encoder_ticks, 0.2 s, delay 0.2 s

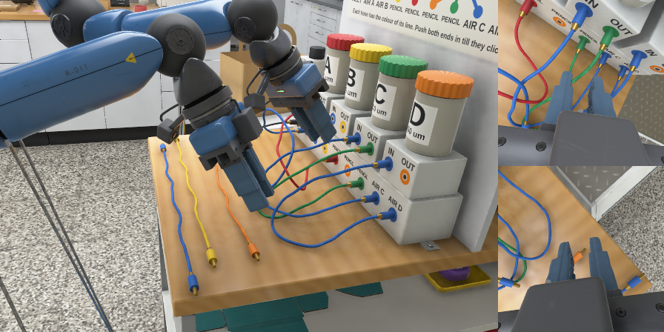R joints -10 -13 120 -21 -82 41, 444 -229 119, 45 -28 -85, -53 -85 0, 21. L joints -37 22 82 -17 -73 61, 594 -93 148, 57 -8 -82, 31 -90 30, 21. Torso joints 831. Base. Camera 286 -693 415, 26 85 -46, 96 -27 5
1930,1899,3410,1810,1112,2511,21,1627,2294,2980,1853,1220,2745,21,831,0,0,2048

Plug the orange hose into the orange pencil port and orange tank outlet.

1862,1943,3339,1730,1044,2724,21,1654,2226,3081,1765,1089,2867,21,831,0,0,2048
